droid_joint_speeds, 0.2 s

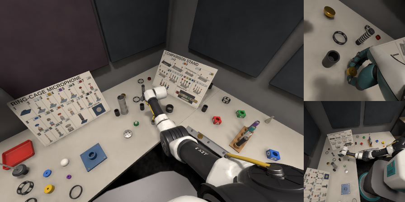R joints 37 -2 50 1 -50 -4, 643 -205 38, 1 0 -100, 100 7 1, 21, tips 15 28 124, 24 63 125, 6 64 125, -10 40 61, -21 40 55. Torso joints 435. Base. Head -18 48. Camera 69 -27 736, 63 -21 -75, -31 -95 0

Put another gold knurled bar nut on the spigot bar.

[-0.17, 0.23, 0.63, 0.62, -0.54, -0.74, 0.94, 0.000, 0.000, 0.000, 0.000, 0.000, 0.000, 0.000, 0.000, 0.000, 0.000, 0.004, -0.007, -0.001, 0.004, -0.005, 0.000, 0.000, 0.000, 0.00, 0.00, 0.00]
